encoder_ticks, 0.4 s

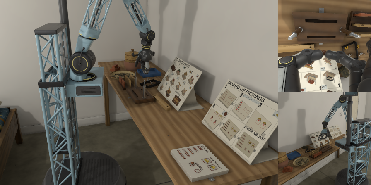R joints 7 17 37 132 -1 32 -73, 461 244 978, -4 16 -99, -19 97 17, 5, tips 0 -16 158, 30 110 168, 0 12 160, -30 111 167. Torso joints 492. Base. Camera 249 -1472 1520, 9 92 -38, 100 -10 1
2130,2236,2466,3548,2039,2414,1222,5,0,-16,158,30,110,168,0,12,160,-30,111,167,492,0,0,2048

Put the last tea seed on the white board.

2270,2205,2424,3579,2069,2422,1124,0,0,-14,156,30,111,168,0,8,159,-30,110,168,492,0,0,2048
